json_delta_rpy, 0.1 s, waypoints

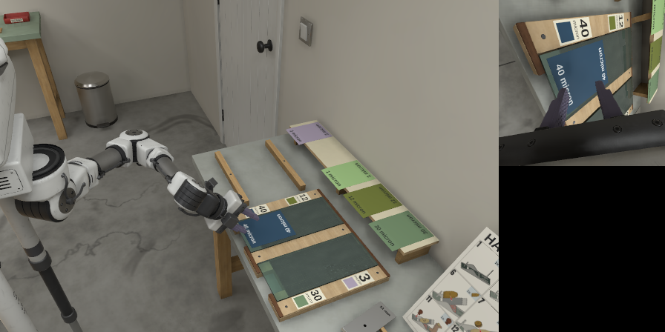R 716 -80 894, 70 1 -72, 72 1 70, 42. Base. Camera 415 -829 1732, 30 73 -62, 93 -37 1

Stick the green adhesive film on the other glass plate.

{"arm": {"position": {"x": 32.1, "y": 0.3, "z": -10.2}}, "base": {"forward": 0.2, "left": 1.0, "turn_left": 0.0}}
